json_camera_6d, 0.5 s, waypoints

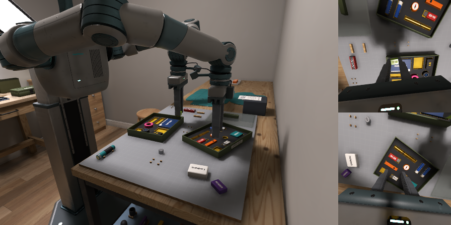R 170 63 662, 4 94 33, 42 -32 85, 48. L 45 -5 848, 3 94 35, -35 34 -87, 27. Base. Camera 1180, -4 -94 -34
{"right": {"position": [0.170, 0.063, 0.662], "rotation": [-0.909, -0.107, 0.404, 0.416, -0.319, 0.852], "gripper": 0.048}, "left": {"position": [0.045, -0.005, 0.848], "rotation": [0.936, 0.097, -0.338, -0.350, 0.339, -0.873], "gripper": 0.027}, "base": [0.000, 0.000, 0.000]}

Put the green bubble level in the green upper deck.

{"right": {"position": [0.136, 0.121, 0.507], "rotation": [-0.989, 0.081, -0.126, -0.145, -0.326, 0.934], "gripper": 0.048}, "left": {"position": [0.134, 0.057, 0.670], "rotation": [0.754, 0.200, -0.625, -0.655, 0.284, -0.700], "gripper": 0.000}, "base": [0.000, 0.000, 0.000]}
